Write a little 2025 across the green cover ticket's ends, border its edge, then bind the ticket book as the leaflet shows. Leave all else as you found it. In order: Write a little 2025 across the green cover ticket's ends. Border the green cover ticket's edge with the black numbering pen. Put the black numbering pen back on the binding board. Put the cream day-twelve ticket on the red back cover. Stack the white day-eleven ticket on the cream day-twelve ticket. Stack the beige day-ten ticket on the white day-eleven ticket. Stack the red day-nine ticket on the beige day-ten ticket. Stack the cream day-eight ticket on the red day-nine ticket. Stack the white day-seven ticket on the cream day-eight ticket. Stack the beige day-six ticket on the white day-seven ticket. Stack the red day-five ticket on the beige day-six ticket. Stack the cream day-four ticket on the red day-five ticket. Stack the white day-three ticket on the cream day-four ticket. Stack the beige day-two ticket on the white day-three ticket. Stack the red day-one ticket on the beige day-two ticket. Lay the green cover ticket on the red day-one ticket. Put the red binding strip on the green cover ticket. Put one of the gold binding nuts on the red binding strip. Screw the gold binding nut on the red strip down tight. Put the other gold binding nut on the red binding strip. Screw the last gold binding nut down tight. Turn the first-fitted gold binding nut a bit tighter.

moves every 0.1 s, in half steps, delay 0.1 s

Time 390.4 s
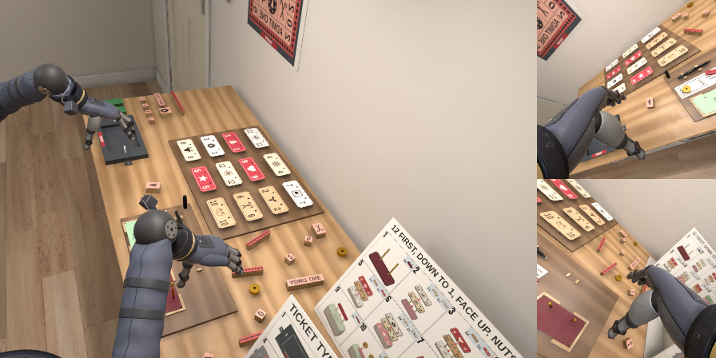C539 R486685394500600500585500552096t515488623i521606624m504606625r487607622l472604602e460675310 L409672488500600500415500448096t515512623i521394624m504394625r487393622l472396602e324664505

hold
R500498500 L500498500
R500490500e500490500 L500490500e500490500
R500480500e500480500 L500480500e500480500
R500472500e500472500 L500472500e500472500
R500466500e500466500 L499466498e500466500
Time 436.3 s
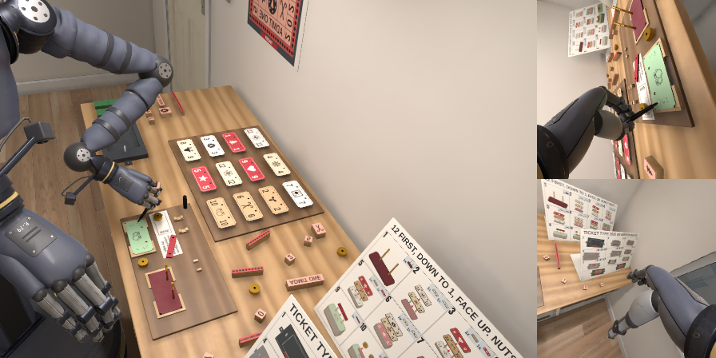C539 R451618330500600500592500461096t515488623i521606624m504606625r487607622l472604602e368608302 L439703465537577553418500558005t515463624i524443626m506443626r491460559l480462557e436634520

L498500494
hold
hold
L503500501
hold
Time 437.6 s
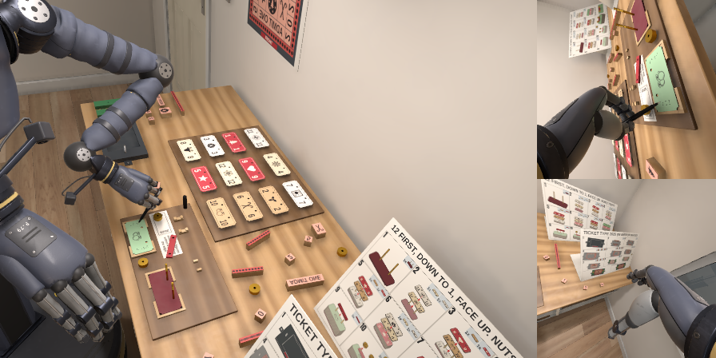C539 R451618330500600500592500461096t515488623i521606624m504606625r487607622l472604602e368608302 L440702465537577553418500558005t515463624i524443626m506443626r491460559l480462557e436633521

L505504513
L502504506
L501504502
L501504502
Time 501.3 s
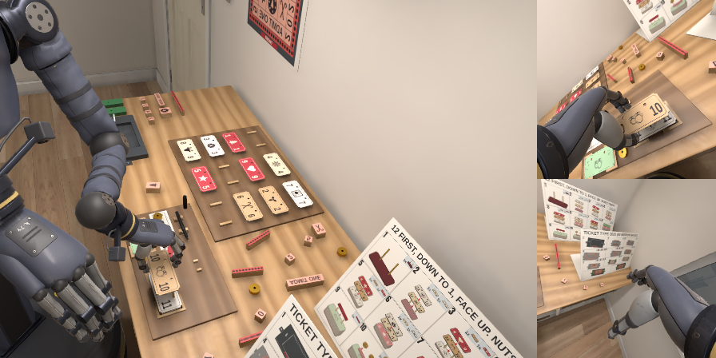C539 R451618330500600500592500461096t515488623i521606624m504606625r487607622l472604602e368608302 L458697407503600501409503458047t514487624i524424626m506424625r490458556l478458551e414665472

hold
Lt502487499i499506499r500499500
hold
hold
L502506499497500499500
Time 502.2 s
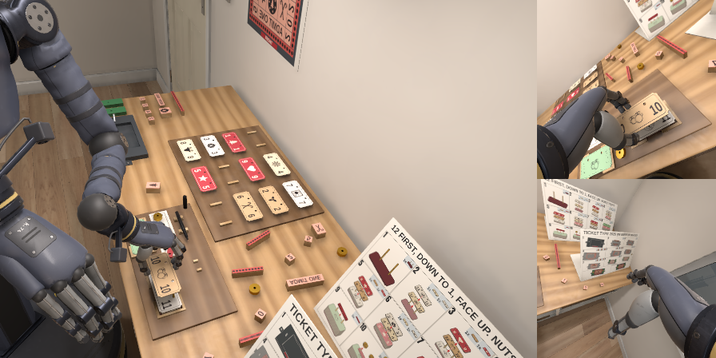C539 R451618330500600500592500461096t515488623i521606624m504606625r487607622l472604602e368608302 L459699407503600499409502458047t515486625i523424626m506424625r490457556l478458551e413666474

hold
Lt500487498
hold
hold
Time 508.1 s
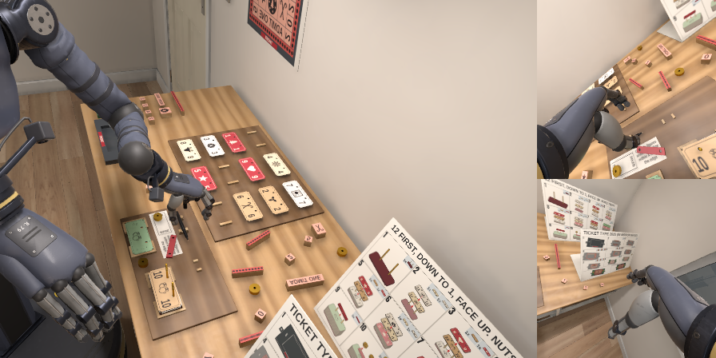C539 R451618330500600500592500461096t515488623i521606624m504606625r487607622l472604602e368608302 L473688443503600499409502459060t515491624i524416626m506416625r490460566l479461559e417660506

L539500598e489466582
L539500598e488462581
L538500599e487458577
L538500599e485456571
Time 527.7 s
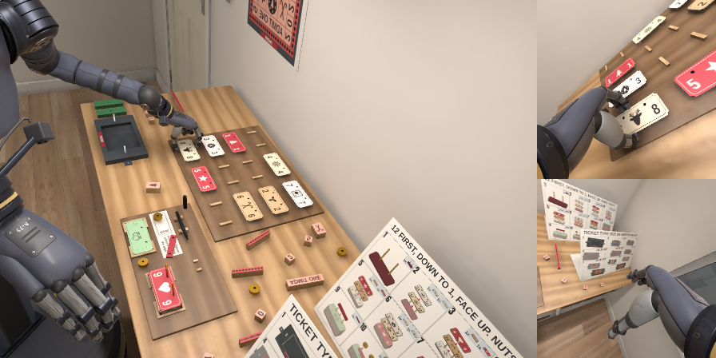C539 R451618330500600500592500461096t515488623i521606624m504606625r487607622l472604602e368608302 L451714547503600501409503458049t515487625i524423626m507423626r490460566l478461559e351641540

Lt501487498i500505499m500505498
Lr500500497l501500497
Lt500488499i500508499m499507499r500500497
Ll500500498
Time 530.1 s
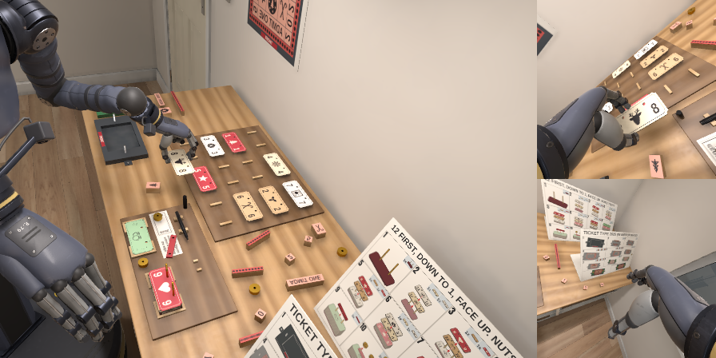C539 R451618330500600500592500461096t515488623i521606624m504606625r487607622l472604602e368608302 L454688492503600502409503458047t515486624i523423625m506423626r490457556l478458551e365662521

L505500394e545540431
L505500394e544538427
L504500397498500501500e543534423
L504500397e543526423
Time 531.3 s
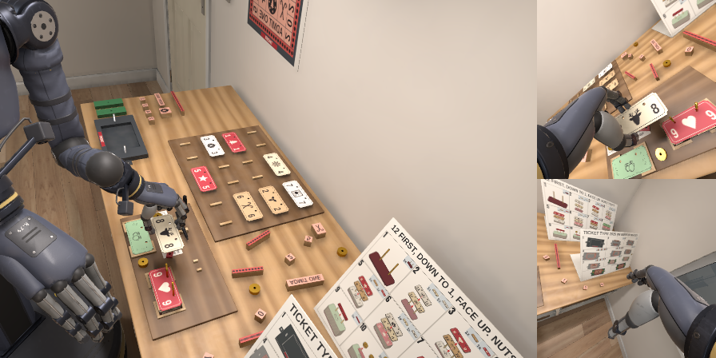C539 R451618330500600500592500461096t515488623i521606624m504606625r487607622l472604602e368608302 L457688423503600501409503458047t514486624i523424625m506423626r490457556l478458551e391673470

L504518416e558482467
L503532442e537488478
L501540472e509498497
L500534494
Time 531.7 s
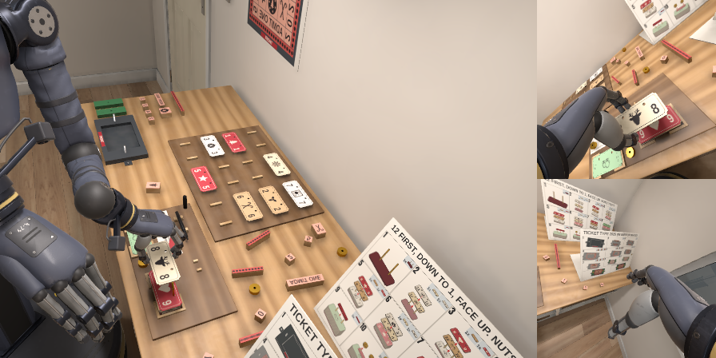C539 R451618330500600500592500461096t515488623i521606624m504606625r487607622l472604602e368608302 L458693407503600502409503458047t514486624i523424625m506423626r490457556l478458551e399670465

L499518503
L499504503
hold
hold
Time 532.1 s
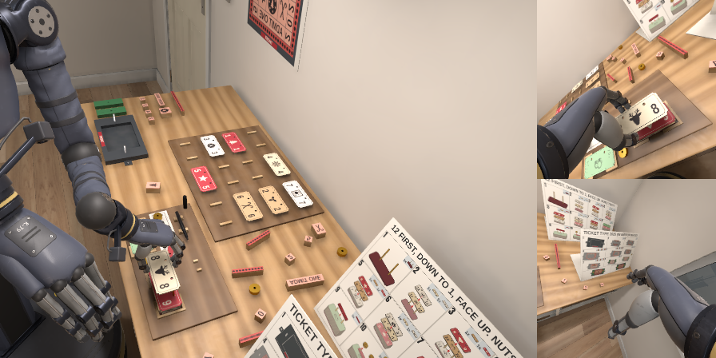C539 R451618330500600500592500461096t515488623i521606624m504606625r487607622l472604602e368608302 L458697407503600501409503458047t514486624i523424625m506423626r490457556l478458551e399670465

L500500500
hold
hold
L502508499502500499500
L502514499503500501500
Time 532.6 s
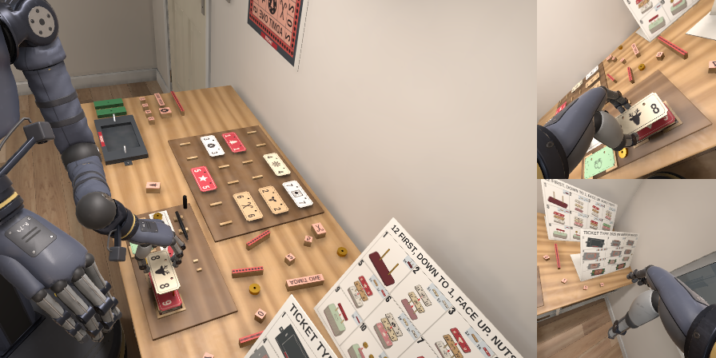C539 R451618330500600500592500461096t515488623i521606624m504606625r487607622l472604602e368608302 L458697407503600501409503458047t514486624i523424625m506423626r490457556l478458551e399670465

L502514499
L502512499
hold
hold
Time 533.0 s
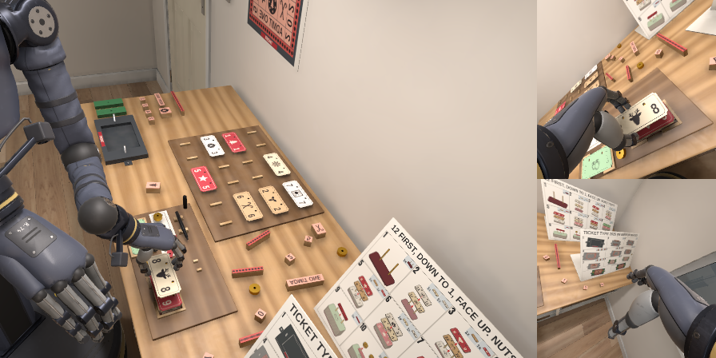C539 R451618330500600500592500461096t515488623i521606624m504606625r487607622l472604602e368608302 L459700407502600502409503458047t514486624i523424625m506423626r490457556l478458551e398670465

hold
hold
hold
L498512501
L498522501
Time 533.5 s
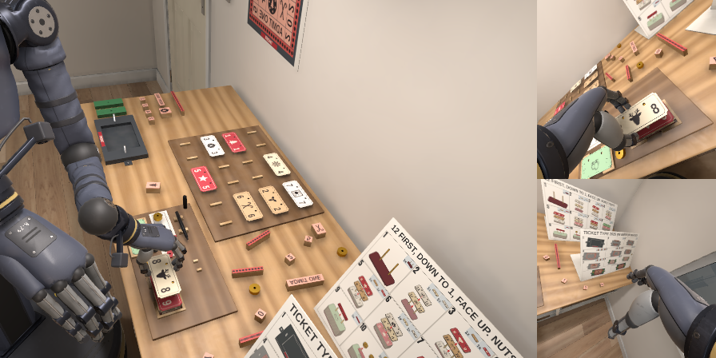C539 R451618330500600500592500461096t515488623i521606624m504606625r487607622l472604602e368608302 L459701407502600502409503458047t514486624i523424625m506423626r490457556l478458551e398671465

L500524500
L500520500
L500516500499498498500
L501508502
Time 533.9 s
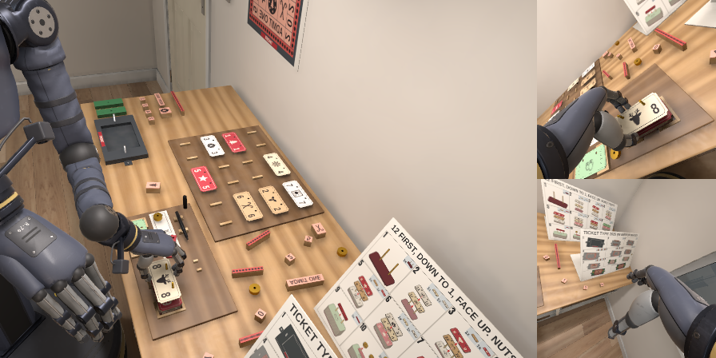C539 R451618330500600500592500461096t515488623i521606624m504606625r487607622l472604602e368608302 L459705407503600502410503457047t514486624i523424625m506423626r490457556l478458551e397671466

L498502501500500500500
hold
L497502499
L499502498
L502500499
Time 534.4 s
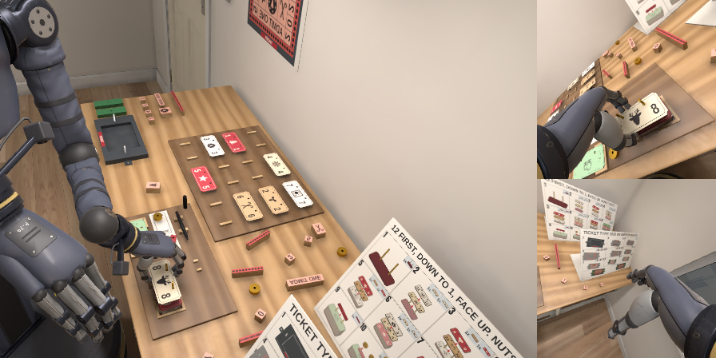C539 R451618330500600500592500461096t515488623i521606624m504606625r487607622l472604602e368608302 L458706407503600502410503457047t514486624i523424625m506423626r490457556l478458551e397671466

hold
hold
L501502502
hold
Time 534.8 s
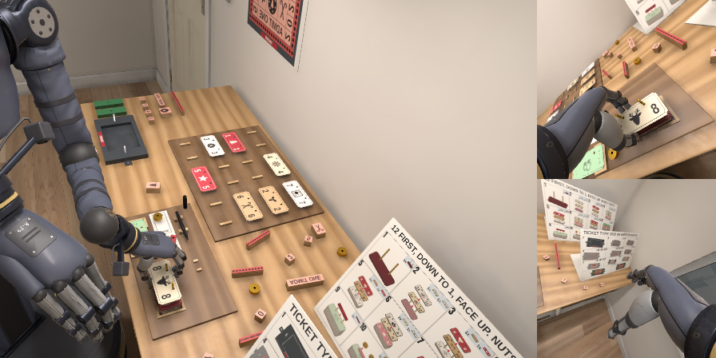C539 R451618330500600500592500461096t515488623i521606624m504606625r487607622l472604602e368608302 L459706407503600502410503457047t514486624i523424625m506423626r490457556l478458551e397671466

L498500501
hold
hold
L500500500
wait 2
L500512500
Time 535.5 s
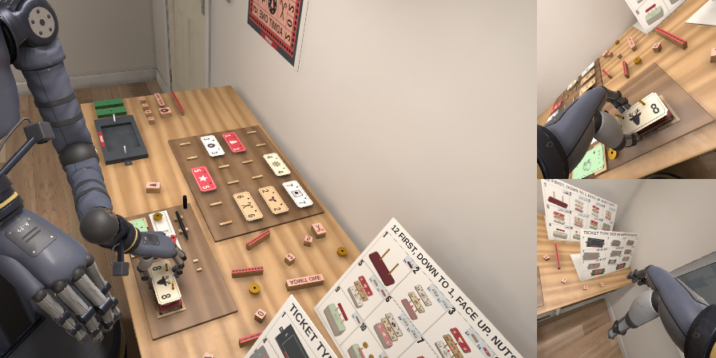C539 R451618330500600500592500461096t515488623i521606624m504606625r487607622l472604602e368608302 L459706407503600502410503457047t514486624i523424625m506423626r490457556l478458551e397671466

L500524500
L500526500
L500518500
L498510501
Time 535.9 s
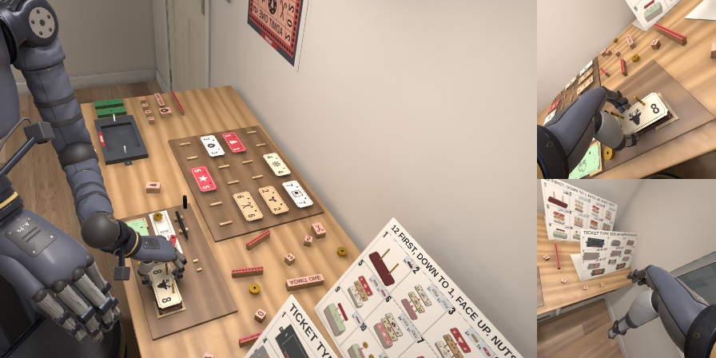C539 R451618330500600500592500461096t515488623i521606624m504606625r487607622l472604602e368608302 L459711407503600502410503457047t514486624i523424625m506423626r490457556l478458551e396671466

hold
Lt501488499m500507498
hold
Lt501491500i500504500m500505499
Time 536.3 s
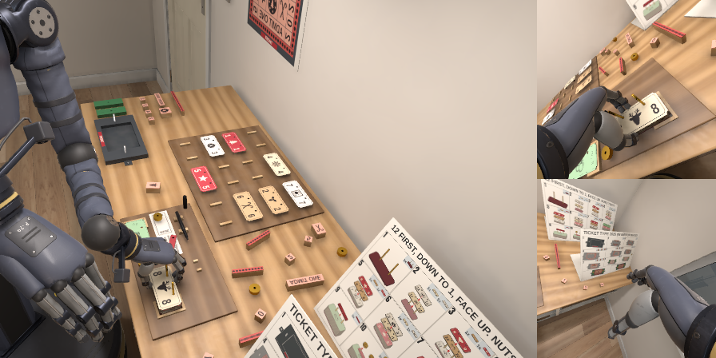C539 R451618330500600500592500461096t515488623i521606624m504606625r487607622l472604602e368608302 L458711407503600502410503457047t514486624i523424625m506424625r490457556l478458551e396671466

Lt500496500i500501500m500501500
Lt500501500i500499500m500499500
Lt500502500i500498500m500498500
Lt500503500i500497500m500497500
Lt500504500i500496500m500495500
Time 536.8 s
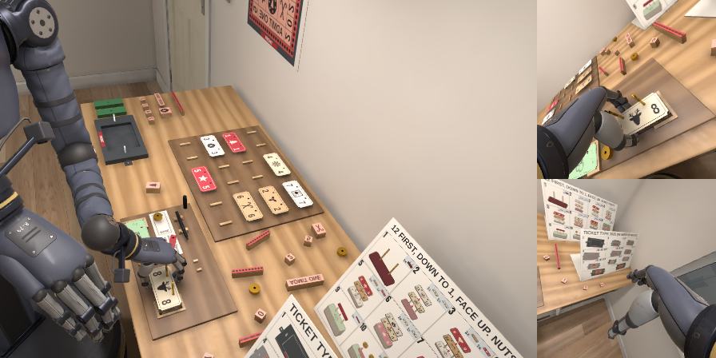C539 R451618330500600500592500461096t515488623i521606624m504606625r487607622l472604602e368608302 L458711407503600502410503457051t514488624i524422625m506422625r490457556l478458551e396671466

Li500495500m500494500r500502504l500502504
Lt500502500i500496500r500501504l500501503
Lt501500500r500502507l501502506
Lr500500504
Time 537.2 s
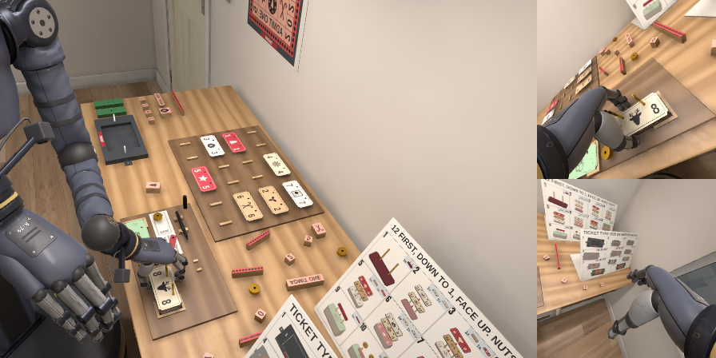C539 R451618330500600500592500461096t515488623i521606624m504606625r487607622l472604602e368608302 L458711407503600502410503457060t514491624i524417625m506416625r490458559l478460554e396671466

Lr500500504l500500503
Lr500500502l500500502
Lr500500502l500500502
hold
Lr500501501
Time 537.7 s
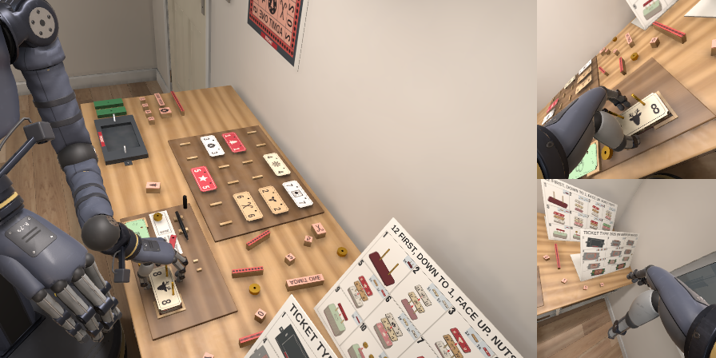C539 R451618330500600500592500461096t515488623i521606624m504606625r487607622l472604602e368608302 L458711407503600502410503457060t515491624i524416625m506416625r490459565l478461559e396671466

L500496500r500501501
L500474500
L500450500e514496497
L500430500
L503422503l500500501
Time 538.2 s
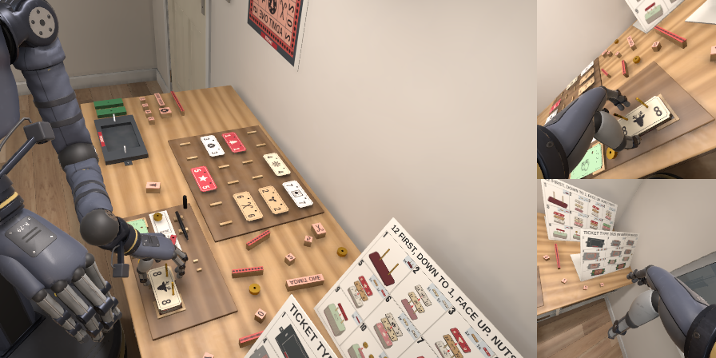C539 R451618330500600500592500461096t515488623i521606624m504606625r487607622l472604602e368608302 L458704407503600502410503457060t515491624i524416625m506416625r490460566l479461559e398671466

L517424517
L532436537
L551462558
L564486573e534496547
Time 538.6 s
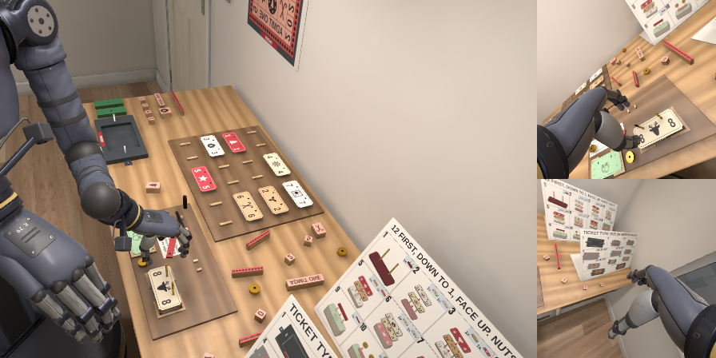C539 R451618330500600500592500461096t515488623i521606624m504606625r487607622l472604602e368608302 L463689412503600502410503457060t515491624i524416625m506416625r490460566l478461560e403670468

L570498577e532494554
L570500577e528492554
L568500578
L568500578
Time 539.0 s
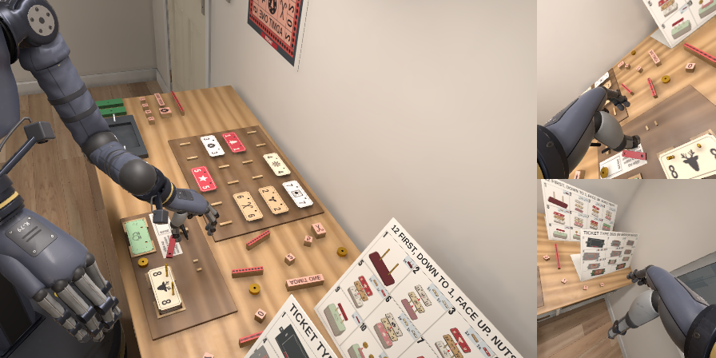C539 R451618330500600500592500461096t515488623i521606624m504606625r487607622l472604602e368608302 L478688429502600502410503457060t515491624i524416625m506416625r490460566l478461560e409668480

L568500578
L568500578
L568500578
L568500578e529480545
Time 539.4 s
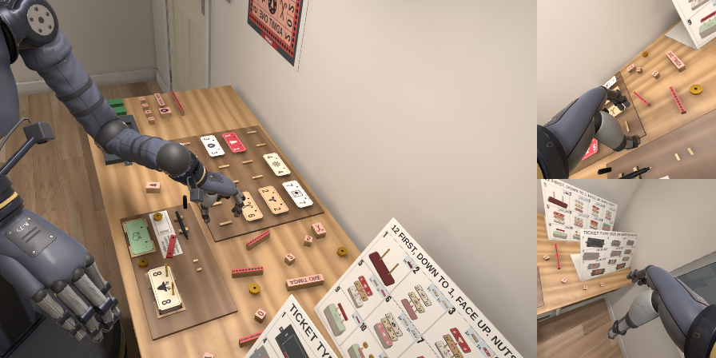C539 R451618330500600500592500461096t515488623i521606624m504606625r487607622l472604602e368608302 L493688446502600502410503457060t515491624i524416625m506416625r490460566l478461560e414665489

L567498576
L568498578
L568500578
L568500578
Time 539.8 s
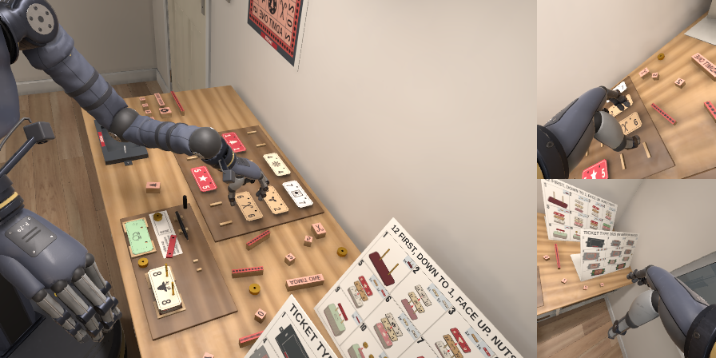C539 R451618330500600500592500461096t515488623i521606624m504606625r487607622l472604602e368608302 L508688463502600502410503457060t515491624i524416625m506416625r490460566l478461560e421660497

L567498576499500498500
L568500578
L568500578
L567498576
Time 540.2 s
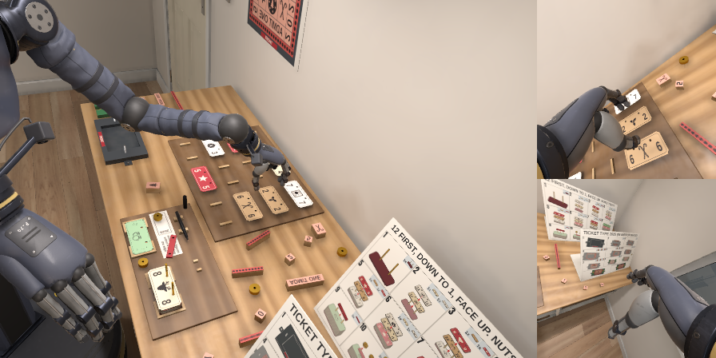C539 R451618330500600500592500461096t515488623i521606624m504606625r487607622l472604602e368608302 L523688480502600502410503457060t515491624i524416625m506416625r490460566l478461560e428654501

L567502576
L564508573499500498500
L556524561
L543540548
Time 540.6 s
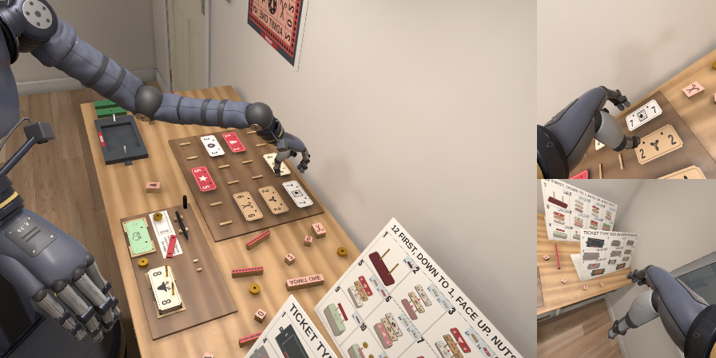C539 R451618330500600500592500461096t515488623i521606624m504606625r487607622l472604602e368608302 L538690497502600501410503457060t515491624i524416625m506415625r490460566l478461560e436646502

L525554527
L510562509
L500560500
L499550498
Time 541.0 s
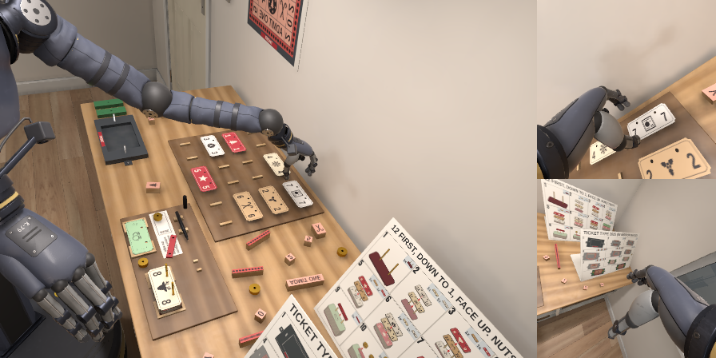C539 R451618330500600500592500461096t515488623i521606624m504606625r487607622l472604602e368608302 L542702502502600501410503457060t515491624i524416625m506415625r490460566l478461560e439644498

L499528498
hold
L497502499
hold
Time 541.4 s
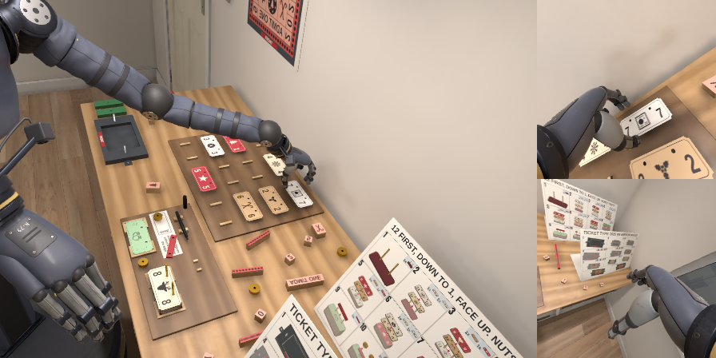C539 R451618330500600500592500461096t515488623i521606624m504606625r487607622l472604602e368608302 L542707502503600501410503457060t515491624i524416625m506415625r490460566l478461560e440644497

L500500500
hold
hold
hold
L500514500
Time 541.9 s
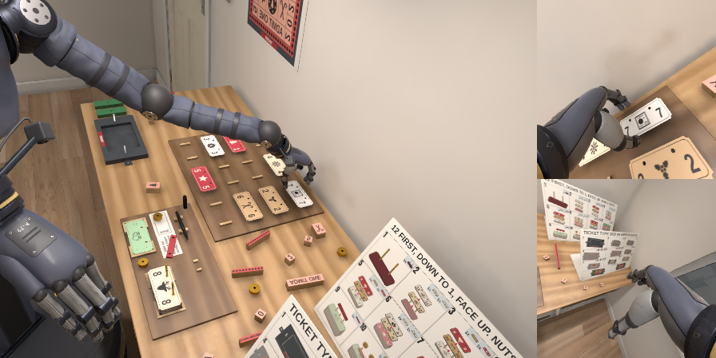C539 R451618330500600500592500461096t515488623i521606624m504606625r487607622l472604602e368608302 L542707502503600501410503457060t515491624i524416625m506415625r490460566l478461560e440644497

L500530500
L500534500500502500500
L500528500
hold
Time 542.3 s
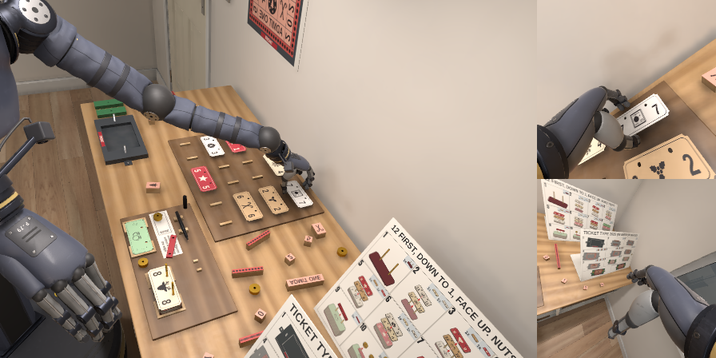C539 R451618330500600500592500461096t515488623i521606624m504606625r487607622l472604602e368608302 L542713502503600501409503458060t515491624i524416625m506415625r490460566l478461560e442642494

L500504500
hold
hold
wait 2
Lt500492500i500509500m500508500
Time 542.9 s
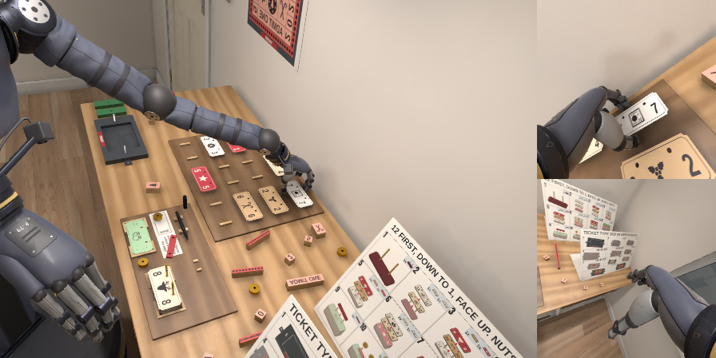C539 R451618330500600500592500461096t515488623i521606624m504606625r487607622l472604602e368608302 L542714502503600501409503458060t515491624i524416625m506415625r490460566l478461560e442642494

Lt500488500i500512500m500512500
Li500512500m500512500
Lt500501500i500499500m500502500
Lt500496500i499501500m500501499l501500499
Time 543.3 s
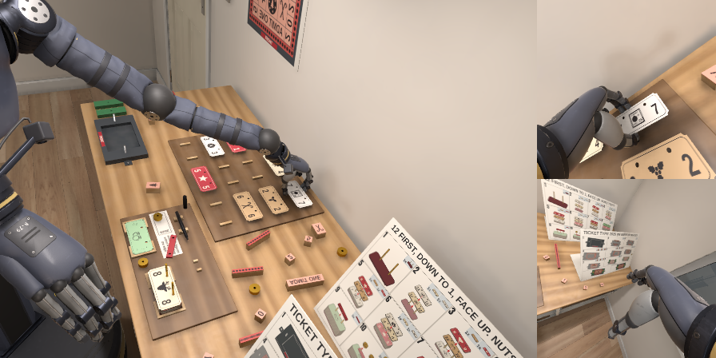C539 R451618330500600500592500461096t515488623i521606624m504606625r487607622l472604602e368608302 L543714502503600501409503458049t515488625i524423626m506423626r490460566l478461560e442642494

Lt501491499i499503499m500502498r500500498l501500498
Lt501487498i499506499m500505498r500500497l501500497
hold
Lt501487498i500507499m500506499r500500497l500500497
Lr500500497
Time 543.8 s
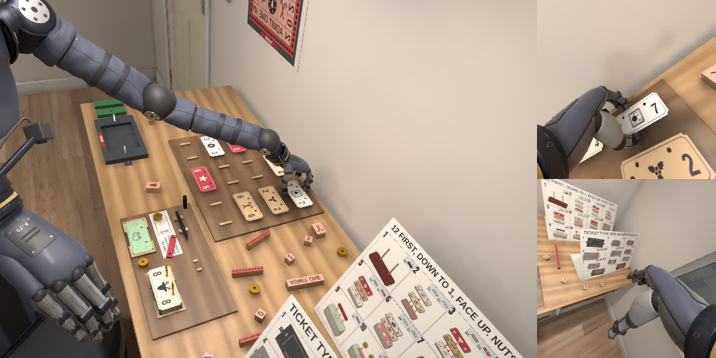C539 R451618330500600500592500461096t515488623i521606624m504606625r487607622l472604602e368608302 L542714502503600501409503458048t515486624i523424625m506423625r490460563l479461557e442642494

Ll500500498
Lr500500497l501499498
hold
L501490502r500499497l500499498
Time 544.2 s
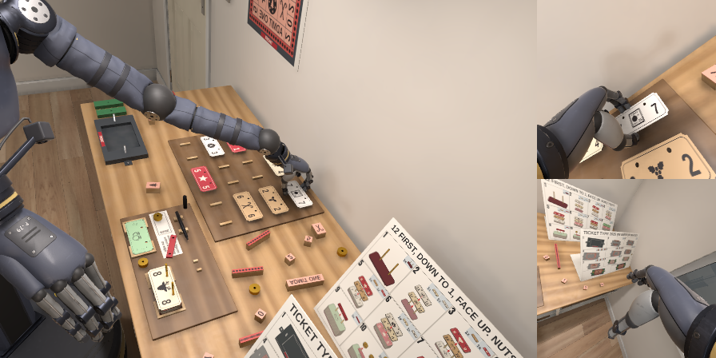C539 R451618330500600500592500461096t515488623i521606624m504606625r487607622l472604602e368608302 L542714502503600501409503458047t515486624i524424625m506424625r491460559l479460554e442642494

L500472500
L500446500l500500498
L498422501
L491410493r499499499l500499499e485504535
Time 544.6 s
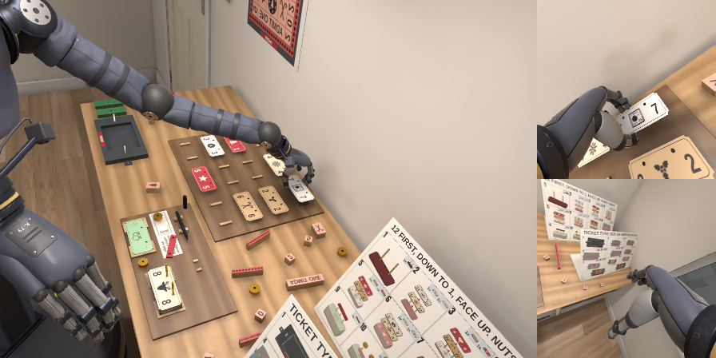C539 R451618330500600500592500461096t515488623i521606624m504606625r487607622l472604602e368608302 L542703502503600502409504458047t515486624i524424625m506424625r491459557l479459552e439644498

L479412476e480508533
L460434455
L443464435r500499499
L433486424
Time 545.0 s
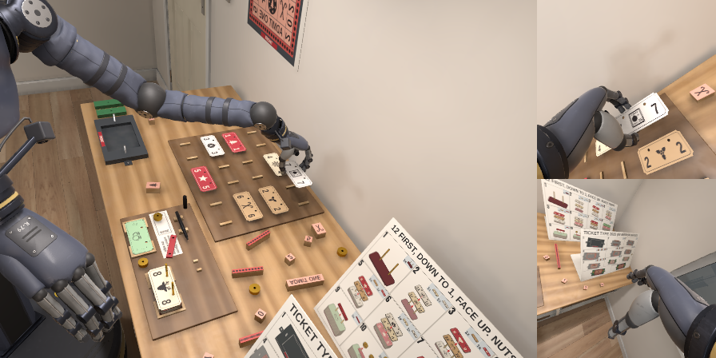C539 R451618330500600500592500461096t515488623i521606624m504606625r487607622l472604602e368608302 L534688493504600502409504458047t515486624i524424625m506424625r490458556l478458551e432649503

L430496423
L430500423
L431502420
L431502420
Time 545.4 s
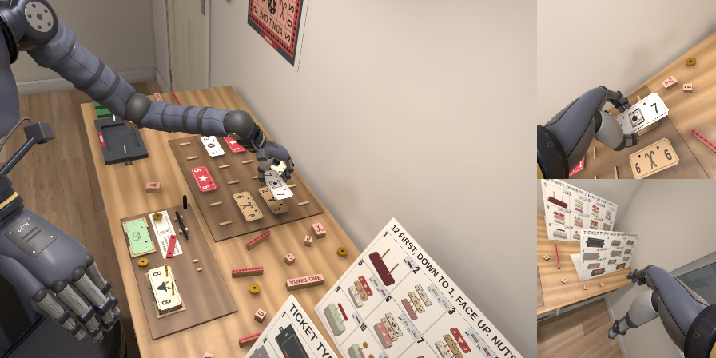C539 R451618330500600500592500461096t515488623i521606624m504606625r487607622l472604602e368608302 L519688476504600501409504458047t515486624i524424625m506424625r490458556l478458551e424657501

L429502421e473526478
L431502420e475522477
L432502422
L430502423
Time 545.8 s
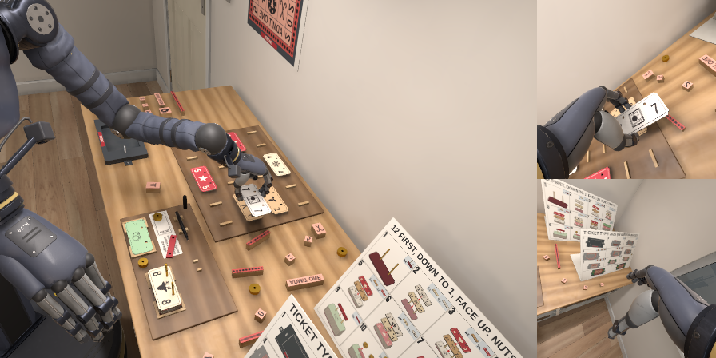C539 R451618330500600500592500461096t515488623i521606624m504606625r487607622l472604602e368608302 L504688459504600502409504458047t515486624i524424625m506424625r490458556l478458551e418662495

L430502423
L432500422
L432500422
L432500422e481514458
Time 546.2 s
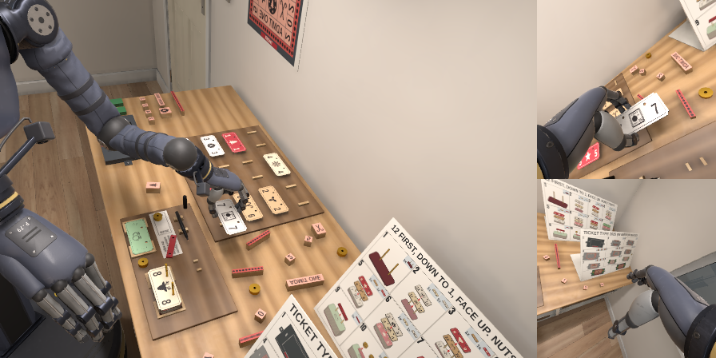C539 R451618330500600500592500461096t515488623i521606624m504606625r487607622l472604602e368608302 L489688442503600501409504458047t515486624i524424625m506424625r490458556l478458551e412667486

L432500422e481512458
L433500424e479510452
L430500423e476508449
L430500423e476506449
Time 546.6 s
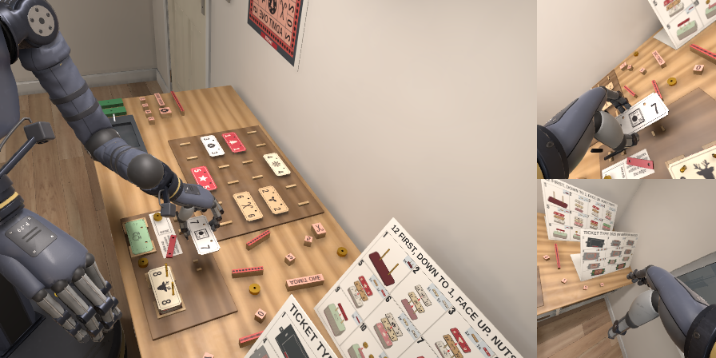C539 R451618330500600500592500461096t515488623i521606624m504606625r487607622l472604602e368608302 L474688425503600501409504458047t515486624i524424625m506424625r490458556l478458551e407669476

L433502424
L437508431
L444518439
L461530457
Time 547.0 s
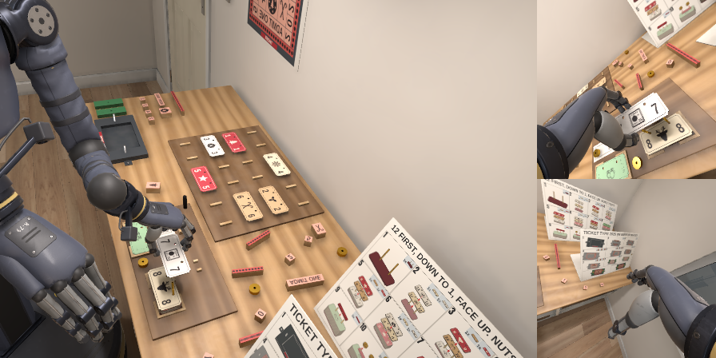C539 R451618330500600500592500461096t515488623i521606624m504606625r487607622l472604602e368608302 L460690410503600502409504458047t515486624i524424625m506424625r490458556l478458551e401670466

L482540479
L494536496
L500518500
L501504502
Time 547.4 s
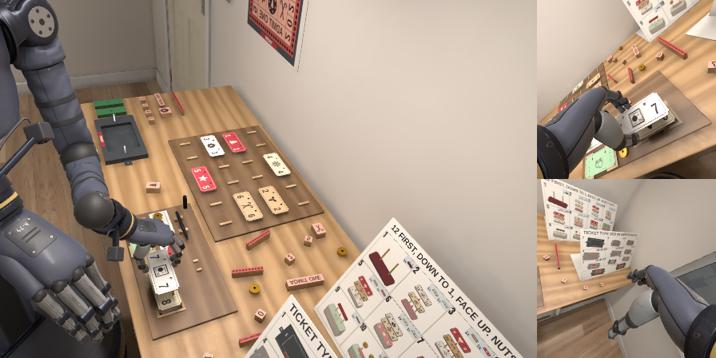C539 R451618330500600500592500461096t515488623i521606624m504606625r487607622l472604602e368608302 L458697407503600502409503458047t515486624i524424625m506424625r490458556l478458551e398671465

hold
hold
hold
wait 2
L502508499498498501500
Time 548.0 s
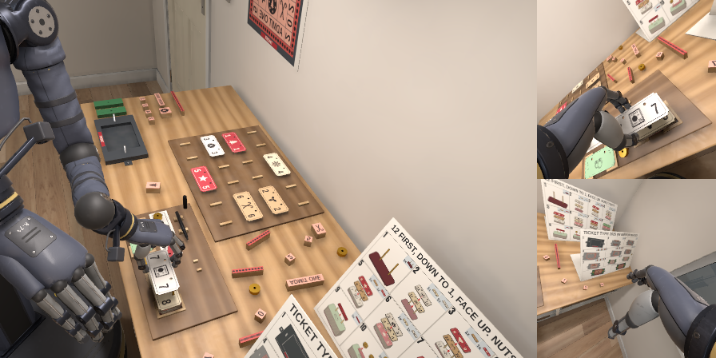C539 R451618330500600500592500461096t515488623i521606624m504606625r487607622l472604602e368608302 L458697407503600501409503458047t515486624i524424625m506424625r490458556l478458551e398671465

L504514501
L503514501
L500512500
L500508500
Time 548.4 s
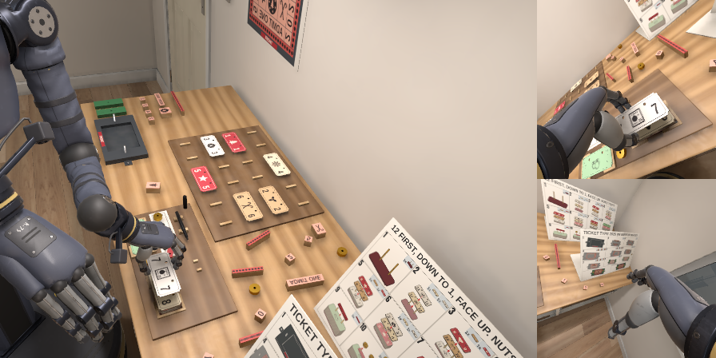C539 R451618330500600500592500461096t515488623i521606624m504606625r487607622l472604602e368608302 L459699407503600501410503457047t515486624i524424625m506424625r490458556l478458551e397671465

hold
hold
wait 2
L500510500498500501500e504500505
L500520500
